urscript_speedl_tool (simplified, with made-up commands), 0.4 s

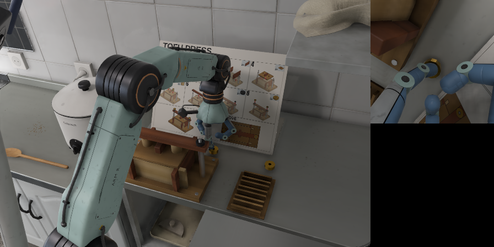R 17 744 814, -8 98 -20, 38 22 90, 9, tips 0 0 147, 17 10 108, -16 10 109. Base. Camera 774, -5 63 78, 100 9 0

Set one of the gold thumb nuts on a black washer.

speedl(in_tool([-0.082, -0.015, 0.004, 0.00, 0.00, 0.00]), a=5)
rq_move(236)
set_thumb([0.000, 0.000, 0.000])
set_index([0.000, 0.000, 0.000])
set_middle([0.000, 0.000, 0.000])
set_base([0.000, 0.000, 0.000])
